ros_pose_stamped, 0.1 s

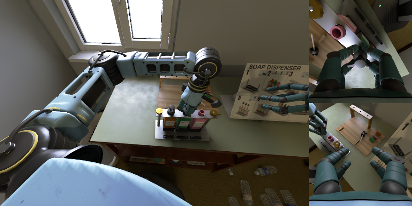R 540 -230 249, 30 70 -64, 91 -41 -2, 50, tips 19 -33 131, 19 33 131, -19 33 131, -19 -33 131. L 425 23 159, -1 0 -100, -95 33 1, 4, tips 19 9 130, 19 -11 130, -19 -11 130, -19 10 130. Base. Camera 123 33 533, 57 28 -77, 44 -90 0
right_pose: {position: {x: 0.5404, y: -0.2301, z: 0.2495}, orientation: {x: -0.762, y: -0.492, z: -0.349, w: 0.236}}
right_gripper: {position: 0.0504}
right_thumb: {thumb_x: 0.0185, thumb_y: -0.0334, thumb_z: 0.1311}
right_index: {index_x: 0.0186, index_y: 0.0332, index_z: 0.1310}
right_middle: {middle_x: -0.0186, middle_y: 0.0332, middle_z: 0.1310}
right_ring: {ring_x: -0.0186, ring_y: -0.0328, ring_z: 0.1307}
left_pose: {position: {x: 0.4248, y: 0.0234, z: 0.1589}, orientation: {x: 0.580, y: -0.814, z: -0.004, w: 0.001}}
left_gripper: {position: 0.0039}
left_thumb: {thumb_x: 0.0191, thumb_y: 0.0090, thumb_z: 0.1299}
left_index: {index_x: 0.0186, index_y: -0.0111, index_z: 0.1298}
left_middle: {middle_x: -0.0186, middle_y: -0.0113, middle_z: 0.1297}
left_ring: {ring_x: -0.0186, ring_y: 0.0102, ring_z: 0.1300}
base: {forward: 0.0000, left: 0.0000, turn_left: 0.000}

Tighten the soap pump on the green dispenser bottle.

right_pose: {position: {x: 0.5402, y: -0.2302, z: 0.2496}, orientation: {x: -0.762, y: -0.492, z: -0.349, w: 0.236}}
right_gripper: {position: 0.0508}
right_thumb: {thumb_x: 0.0186, thumb_y: -0.0330, thumb_z: 0.1305}
right_index: {index_x: 0.0186, index_y: 0.0337, index_z: 0.1306}
right_middle: {middle_x: -0.0186, middle_y: 0.0333, middle_z: 0.1309}
right_ring: {ring_x: -0.0186, ring_y: -0.0329, ring_z: 0.1307}
left_pose: {position: {x: 0.4245, y: 0.0230, z: 0.1597}, orientation: {x: 0.352, y: -0.936, z: -0.004, w: 0.000}}
left_gripper: {position: 0.0000}
left_thumb: {thumb_x: 0.0181, thumb_y: -0.0034, thumb_z: 0.1242}
left_index: {index_x: 0.0186, index_y: 0.0074, index_z: 0.1201}
left_middle: {middle_x: -0.0186, middle_y: 0.0064, middle_z: 0.1209}
left_ring: {ring_x: -0.0186, ring_y: -0.0083, ring_z: 0.1203}
base: {forward: 0.0000, left: -0.0001, turn_left: 0.000}
